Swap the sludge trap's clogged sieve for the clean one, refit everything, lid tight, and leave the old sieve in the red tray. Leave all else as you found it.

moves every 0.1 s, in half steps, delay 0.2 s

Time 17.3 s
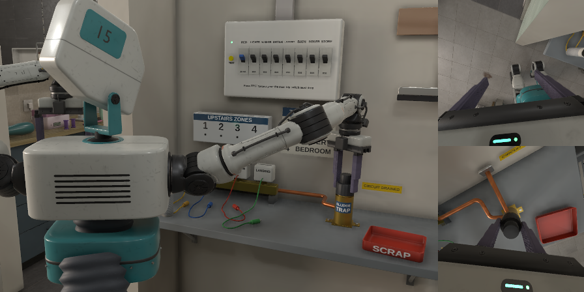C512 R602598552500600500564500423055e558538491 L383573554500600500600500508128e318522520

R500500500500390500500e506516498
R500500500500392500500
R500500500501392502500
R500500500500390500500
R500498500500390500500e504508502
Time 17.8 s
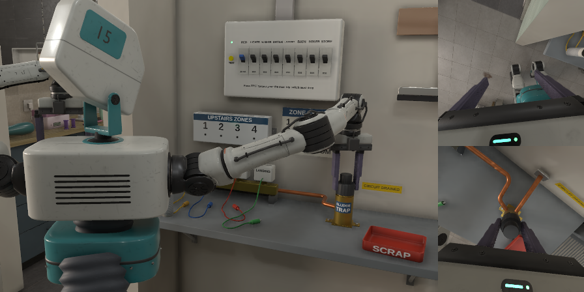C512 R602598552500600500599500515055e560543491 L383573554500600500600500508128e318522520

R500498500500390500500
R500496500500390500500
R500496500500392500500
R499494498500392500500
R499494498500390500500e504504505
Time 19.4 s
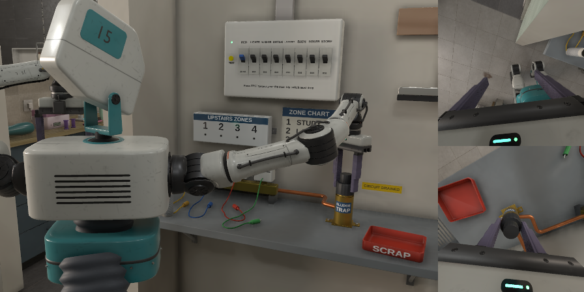C512 R602598552500600500443500582055e563550491 L383573554500600500600500508128e318522520

R500504500498556501500
R498504501498582501500
R498502501500600500500e496486498
R500502500500606500500
R499500498500608500500
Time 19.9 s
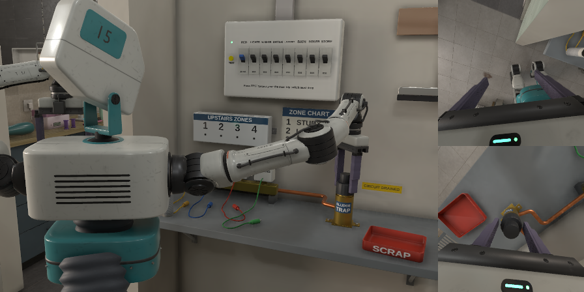C512 R602598552500600500479500598067e563550491 L383573554500600500600500508128e318522520

R500500500500608500500
R500500500498608501500e494484502
R500500500500610500500
R500500500500610500500
R500500500500608500500
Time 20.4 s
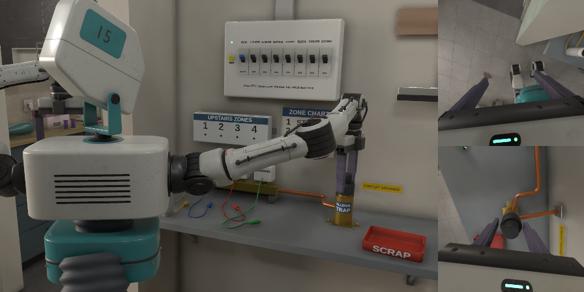C512 R602598552500600500580500561067e561545490 L383573554500600500600500508128e318522520

R500500500500608500500e492482499
R500500500500608500500
R500500500500608500500
R500500500500610500500e493480504
R500500500501610502500
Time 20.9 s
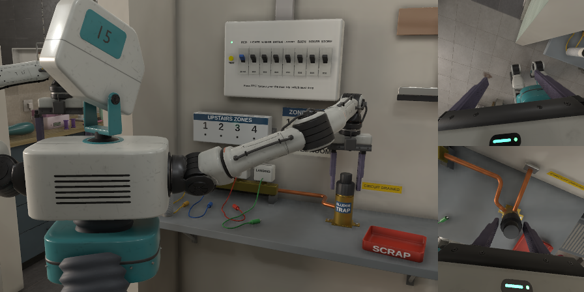C512 R602598552500600500593500463067e560541491 L383573554500600500600500508128e318522520

R500500500500608500500
R500500500500608500500e490478506
R500500500500608500500
R500498500500608500500
R500500500501610502500e487476509
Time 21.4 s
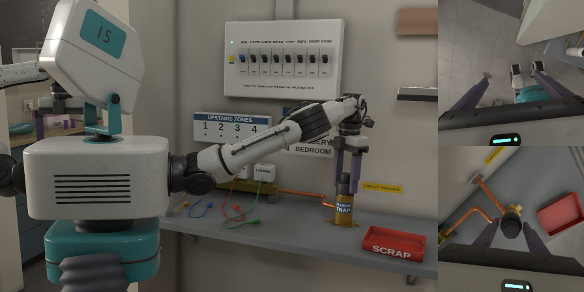C512 R602598552500600500515500401067e557535492 L383573554500600500600500508128e318522520

R500500500500610500500
R500500500500608500500
R500500500500608500500e482474510
R500500500500608500500
R500500500500608500500
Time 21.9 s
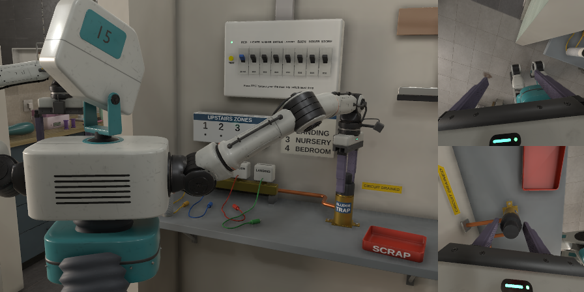C512 R602598552500600500423500437067e553528495 L383573554500600500600500508128e318522520

R500500500502608499500
R500500500500604500460e479474518
R500498500500584500460
R500500500500558500460
R500500500500530500500
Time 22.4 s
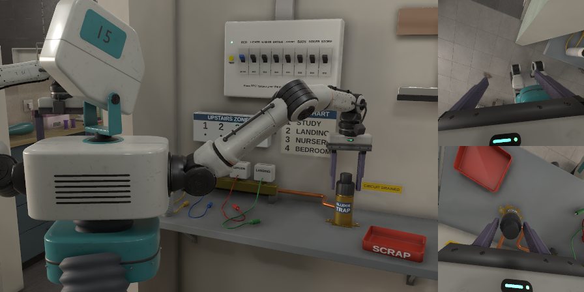C512 R602598552500600500403500523067e549523499 L383573554500600500600500508128e318522520

R500500500500504500490
R500500500500472500490
R500500500500444500490
R500500500500418500500e512516484
R500500500500400500500
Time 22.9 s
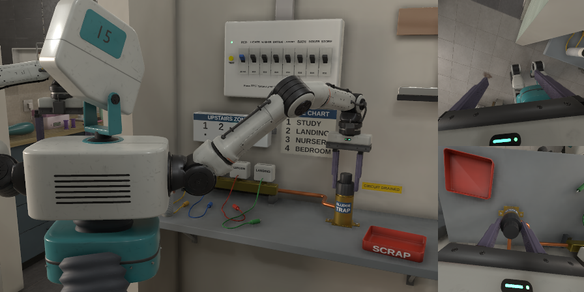C512 R602598552500600500406500535054e549523499 L383573554500600500600500508128e318522520

R500500500500392500500
R500500500500390500500e515524484
R500500500500392500500
R500500500500392500500
R500500500500390500500e514522488
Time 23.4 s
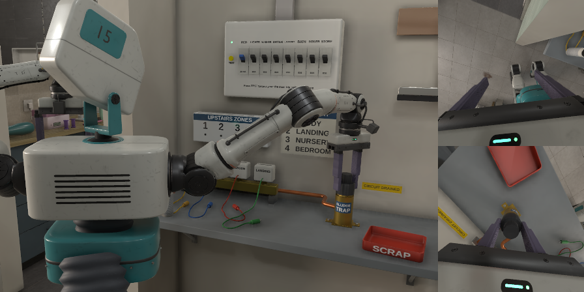C512 R602598552500600500412500452054e553528495 L383573554500600500600500508128e318522520

R500500500500390500500
R500500500500392500500
R500500500500392500500e510522494
R500500500500390500500
R500500500500390500500
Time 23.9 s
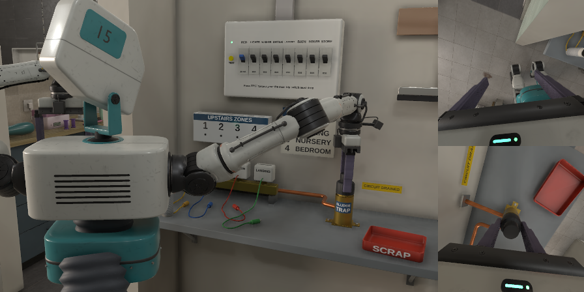C512 R602598552500600500507500400054e557536492 L383573554500600500600500508128e318522520

R500500500500392500500e509518495
R500500500500392500500
R500500500500390500500
R500500500500390500500e507516499
R500500500500390500500
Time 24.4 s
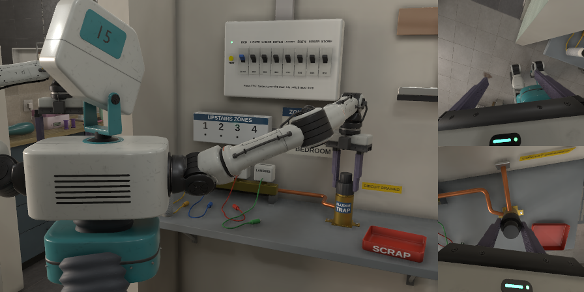C512 R602597552500600500584500446054e559540491 L383573554500600500600500508128e318522520

R500500500500392500500
R500500500500392500500
R500498500500390500500e504510502
R500498500500390500500
R500496500500390500500
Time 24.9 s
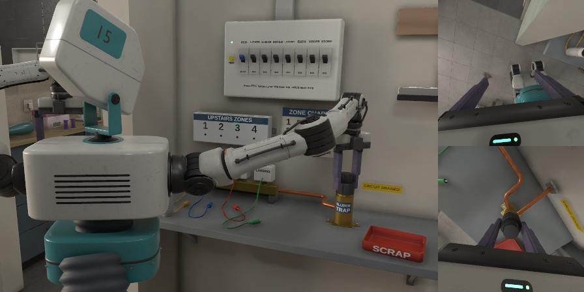C512 R602597552500600500589500545054e561545491 L383573554500600500600500508128e318522520

R500496500500392500500
R500494500500392500500e501506502
R500494500500390500500e496488501
R500492500500394500500
R500492500500416500500e498496501
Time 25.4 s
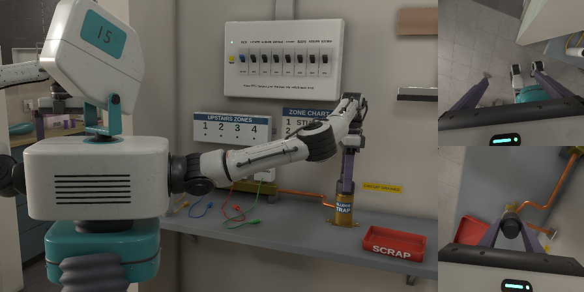C512 R602597552500600500496500600054e562547491 L383573554500600500600500508128e318522520

R500492500500442500500
R500492500500470500500
hold
hold
R500494500500502500513
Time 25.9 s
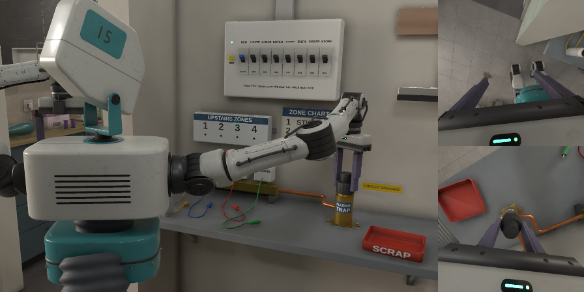C512 R602597552500600500442500582054e562548491 L383573554500600500600500508128e318522520

hold
R500496500
R500498500500508500500
R500498500500530500500
R500500500500556500500
R499500498500582500500
R499502498500600500500
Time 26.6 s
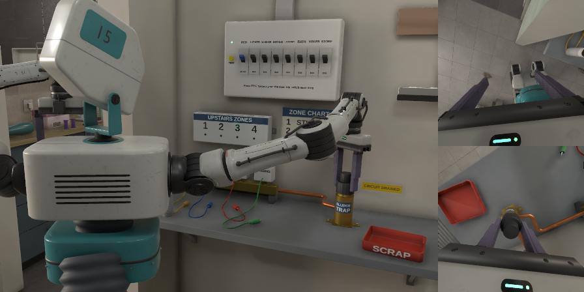C512 R602597552500600500456500590067e562547491 L383573554500600500600500508128e318522520

R500502500500608500500e494484500
R500502500498610501500
R500500500498608501500
R500500500500608500500e493482501
R500500500500610500500
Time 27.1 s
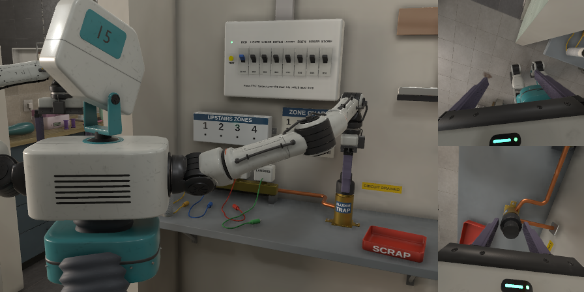C512 R602597552500600500539500592067e561544491 L383573554500600500600500508128e318522520

R499500498500610500500
R500500500500608500500e490478501
R500500500500608500500
R500500500500608500500
R500500500500608500500
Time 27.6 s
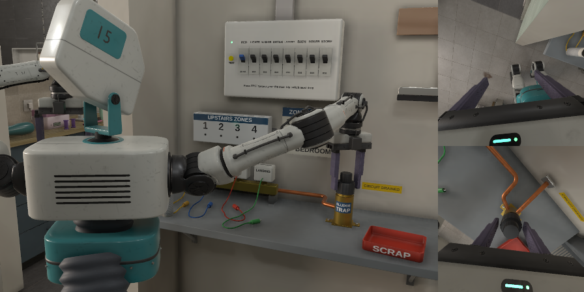C512 R602597552500600500599500513067e559539491 L383573554500600500600500508128e318522520

R500500500500608500500e488476508
R500498500500610500500
R498498501500610500500
R500500500501608502500e487476509
R500502500501608502500
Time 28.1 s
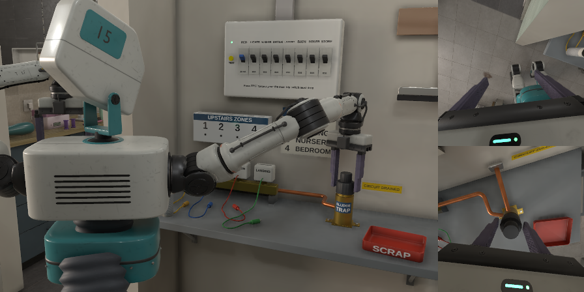C512 R602597552500600500562500421067e556534493 L383573554500600500600500508128e318522520

R500500500500608500500
R500500500500608500500e483474514
R500500500500608500500
R500498500500608500500e491486508
R500500500500608500500e495494504
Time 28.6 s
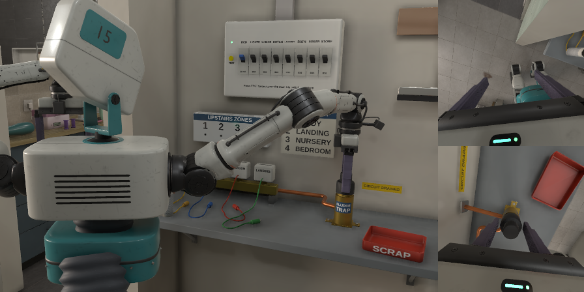C512 R602597552500600500464500407067e552527496 L383573554500600500600500508128e318522520

R502500499500610500500e498498501
R500500500500610500500e502504496
R498500501500608500500
R500500500500604500460
R500498500500584500460
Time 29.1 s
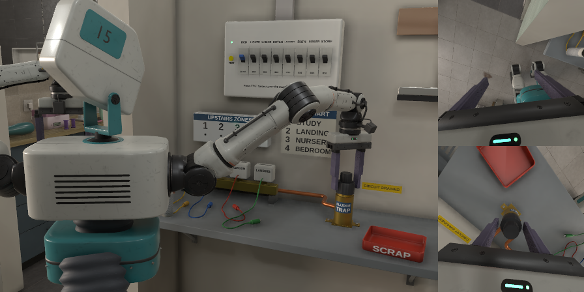C512 R602597552500600500400500494067e551525498 L383573554500600500600500508128e318522520

R500500500500558500460
R500500500500530500500
R500500500500504500490
R500500500500474500490
R500500500500446500490
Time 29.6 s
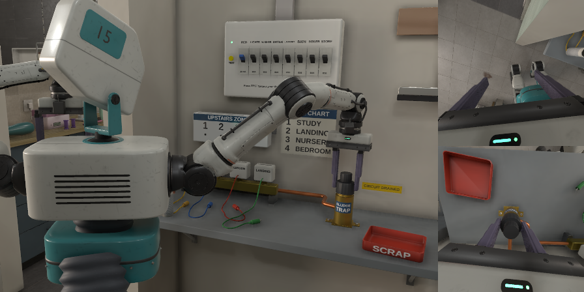C512 R602597552500600500412500548055e549522500 L383573554500600500600500508128e318522520

R500500500500418500500
R500500500500400500500e514520483
R500500500500396500500
R500500500500394500500
R500500500500394500500e514522485
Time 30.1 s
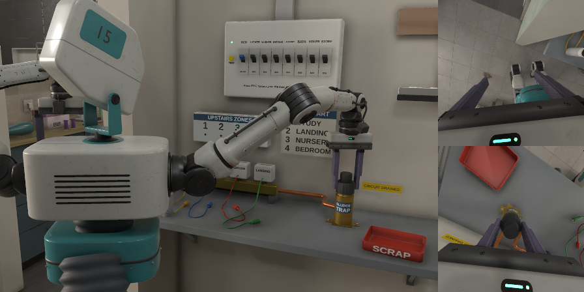C512 R602597552500600500400500492055e552526497 L383573554500600500600500508128e318522520

R500500500500394500500
R500500500500392500500
R500498500501392502500e511522491
R500498500501394502500
R500496500500394500500
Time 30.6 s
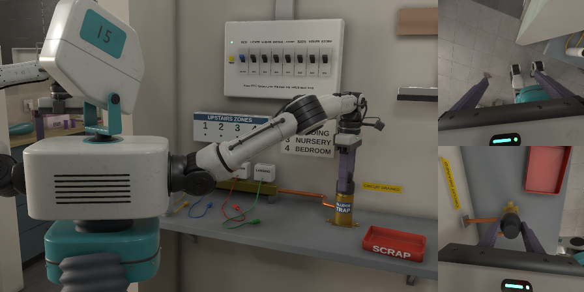C512 R602597552500600500454500411055e556533493 L383573554500600500600500508128e318522520

R500496500500394500500
R500494500501394502500e507516496
R499494498501394502500
R500498500500398500500
R498500501499418498500
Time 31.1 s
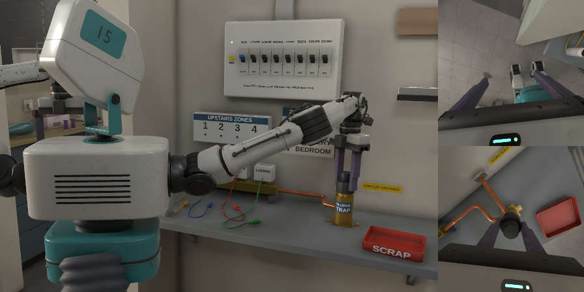C512 R602596552500600500550500414055e559538491 L383573554500600500600500508128e318522520

R498500501500442500500
R500498500500470500500
hold
hold
hold
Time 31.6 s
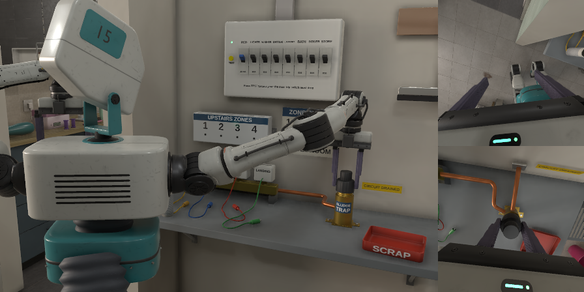C512 R602596552500600500593500463055e560542491 L383573554500600500600500508128e318522520

hold
R500502500
hold
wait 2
R499484498
R499464498
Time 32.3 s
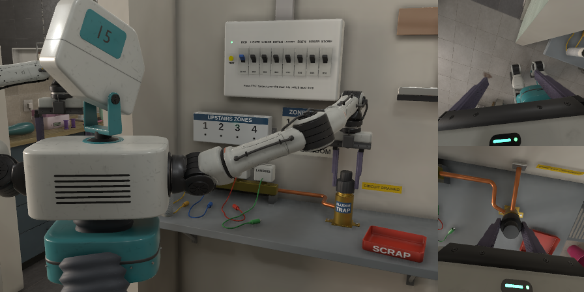C512 R602596552500600500593500463055e560542491 L383573554500600500600500508128e318522520

R500440500e489474518
R497426500e486466520
R482436492e483464502
R464458483e476462476
R444488475e477476446
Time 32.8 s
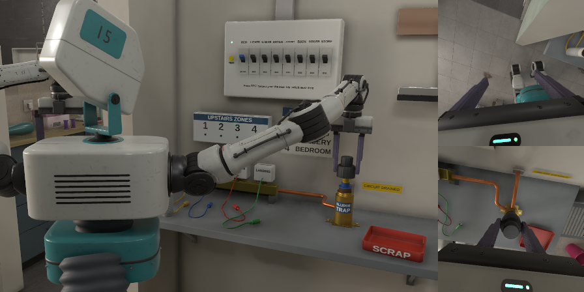C512 R601582552500600500593500463055e558537494 L383573554500600500600500508128e318522520

R427514468e481492426
R422534465e483504425
R427546468e485510434
R444562475e492520448
R461574483e501530462
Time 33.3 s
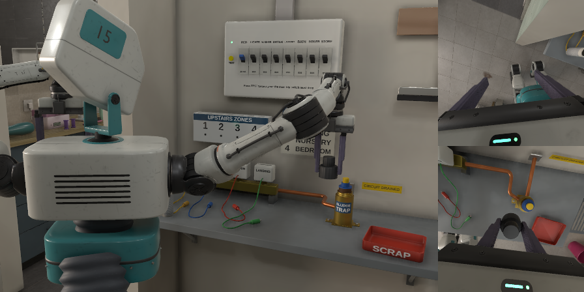C512 R582585543501600500593499463055e551533476 L383573554500600500600500508128e318522520

R479582491
R492584497
R497584500
R500580500
R500564500
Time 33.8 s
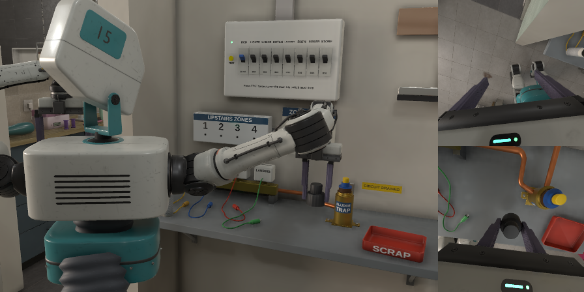C512 R576608541500600500593500463055e553540469 L383573554500600500600500508128e318522520

R500544500
R500522500
hold
hold
hold
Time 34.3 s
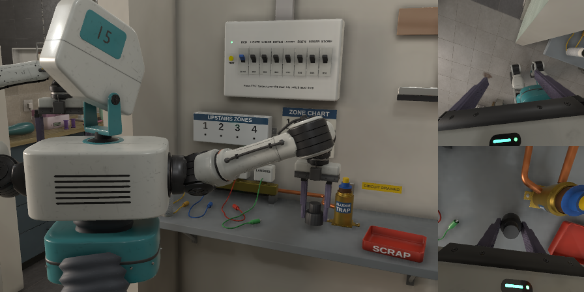C512 R576618541500600500593500463055e554542470 L383573554500600500600500508128e318522519

R500512500
R500524500
R500526500
R500520500
hold
R500504500
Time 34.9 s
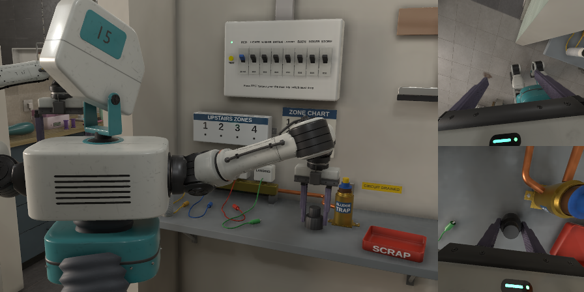C512 R577622541500600500593500463055e554543470 L383573554500600500600500508128e318522520

hold
hold
R500504500500500500516
hold
hold
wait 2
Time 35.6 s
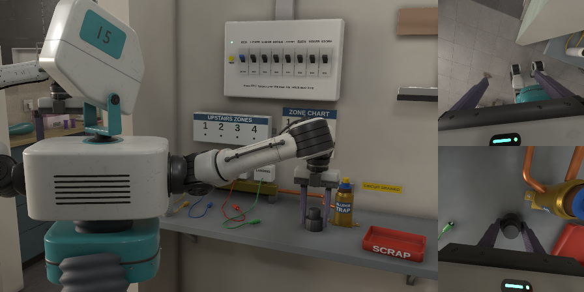C512 R577623541500600500593500463065e554543470 L383573554500600500600500508128e318522520

hold
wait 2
R500478500
R500454500
R500430500
R501414502
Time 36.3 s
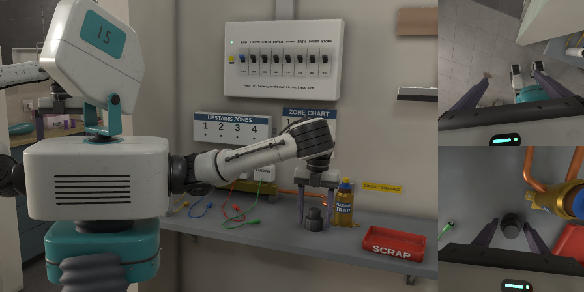C512 R577622541500600500593500463071e554542470 L383573554500600500600500508128e318522519

R501406502
R504408502500500500477
R525416510
R548424522
R570440532
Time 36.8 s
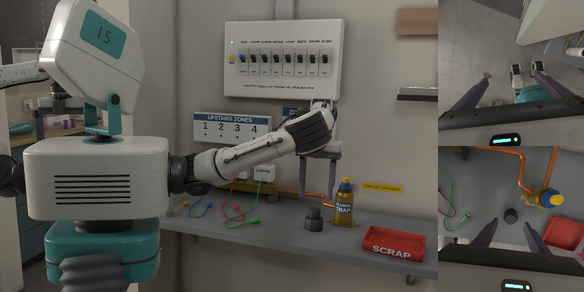C512 R577599541500600500593500463071e552538470 L383573554500600500600500508128e318522520

R584454538
R584468538e518494582
R573480532e512496575
R550504520e508504546
R528524510
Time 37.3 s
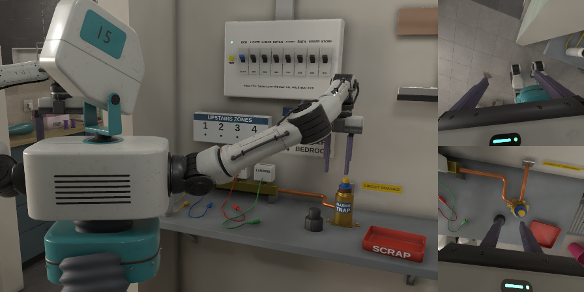C512 R595583549499600500593501463048e557536488 L383573554500600500600500508128e318522519

R513520502
R504508502
hold
hold
R500518500
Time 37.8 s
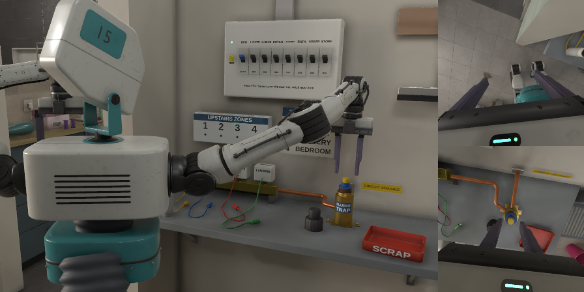C512 R602585552500600500593500463048e558537494 L383573554500600500600500508128e318522519

R500534500
R500542500
R500540500
R500524500
R500508500
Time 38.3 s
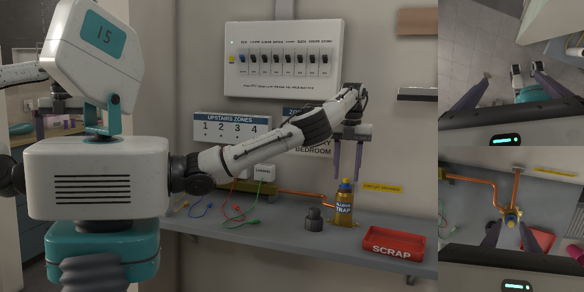C512 R602591552500600500593500463048e559540492 L383573554500600500600500508128e318522520

hold
R500500500500498500460
R500500500500498500460
R500500500500500500460
R500498500501500502460
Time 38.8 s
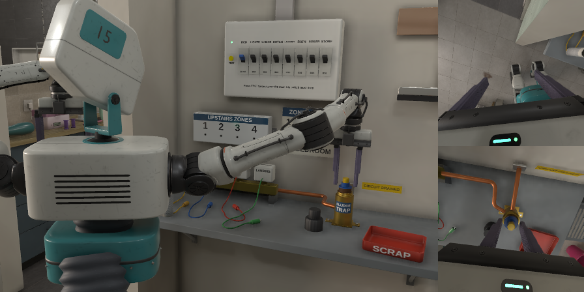C512 R602594552500600500593500463042e560541491 L383573554500600500600500508128e318522520

R500500500501500502475
hold
hold
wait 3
R500478500
R500456500
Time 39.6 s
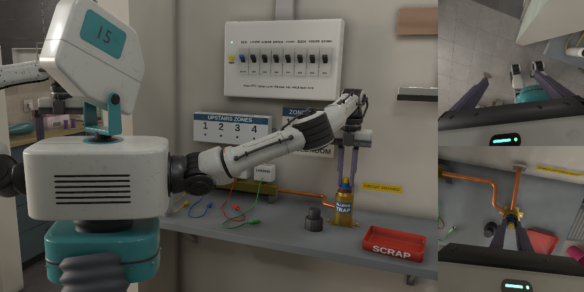C512 R602594552500600500593500463024e560542491 L383573554500600500600500508128e318522520

R500432500
R499416498e482458529
R498414494e472444529
R499426487e472450522
R500464466e478468484
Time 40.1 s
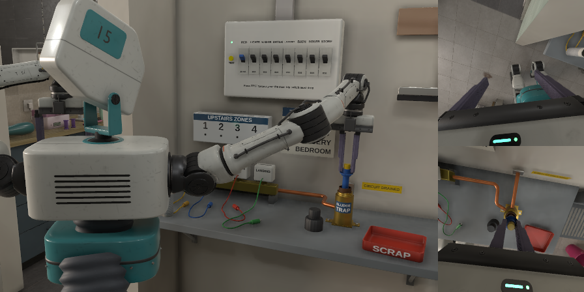C512 R602578552499600500593501463024e556533497 L383573554500600500600500508128e318522520

R497506442e490490443
R497538426e496512416
R495558425
R493574437
R496582453
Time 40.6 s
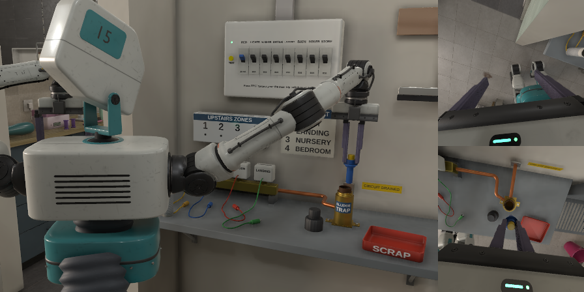C512 R601577538500600501593501463024e553532482 L383573554500600500600500508128e318522520

R499588474
R499588490
R499572498
R499550498
R500524500
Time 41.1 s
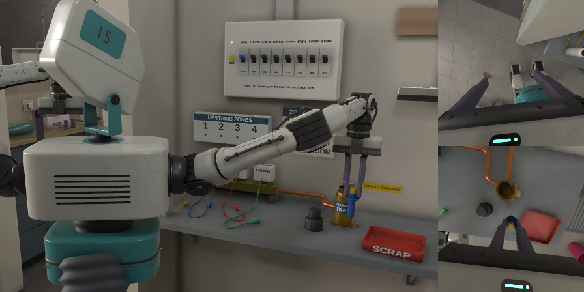C512 R601598529500600501593501463024e553539472 L383573554500600500600500508128e318522520

R500506500
R500500500
hold
R500500500
R500512500
R500522500
